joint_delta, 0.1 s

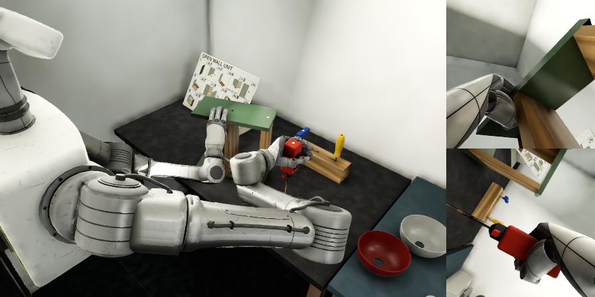R joints 60 47 -91 102 -23 -80 32, 732 -210 1059, 69 -70 -15, 72 70 4, 0, tips 18 42 128, 24 55 131, 6 49 130, -11 56 129. L joints 35 8 -38 43 -105 -89 122, 746 178 1026, 78 62 6, 6 2 -100, 10, tips 18 -45 132, 28 -71 137, 7 -71 138, -11 -72 132. Torso joints 821. Base. Camera -47 -615 1736, 56 56 -61, 71 -71 0

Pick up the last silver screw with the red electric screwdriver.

R465528481510463498531500t489517494i498491496m500500500r500499499 L501493503487503496504490t503474486i494527490m499520492r500507498 T499 B500500500
